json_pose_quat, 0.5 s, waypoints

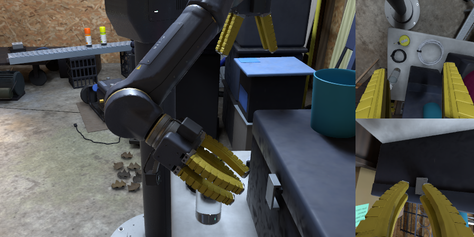R 704 -336 209, 75 44 -50, -51 86 0, 28. L 446 -25 347, 0 0 -100, 38 92 0, 110. Camera 1025 -737 571, -70 58 -42, 64 77 0
{"right": {"position": [0.704, -0.336, 0.209], "rotation": [0.484, -0.230, 0.834, 0.131], "gripper": 0.028}, "left": {"position": [0.446, -0.025, 0.347], "rotation": [0.000, -0.195, -0.981, 0.001], "gripper": 0.110}}

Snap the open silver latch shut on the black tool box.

{"right": {"position": [0.663, -0.371, 0.289], "rotation": [0.482, -0.232, 0.834, 0.133], "gripper": 0.109}}
